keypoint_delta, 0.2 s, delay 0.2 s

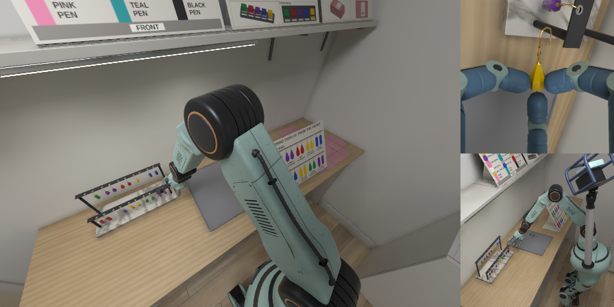R -262 638 434, -37 88 30, -19 -39 90, 13, tips 0 -15 132, 13 8 132, -11 7 131. Base. Camera 739, 0 70 72, 100 0 0

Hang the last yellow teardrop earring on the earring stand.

R459487463434452534460457526t500502499i499497499m500500500
